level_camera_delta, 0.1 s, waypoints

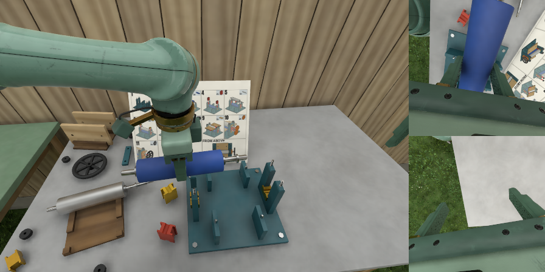R 391 262 206, 0 100 1, -24 -1 97, 110. L -52 324 256, -1 100 0, -16 0 99, 49. Base. Head -6 43. Camera 566, 0 68 73, 100 0 0

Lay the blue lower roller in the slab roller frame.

R500500500500500500500 L593512521501502499490 B500500500
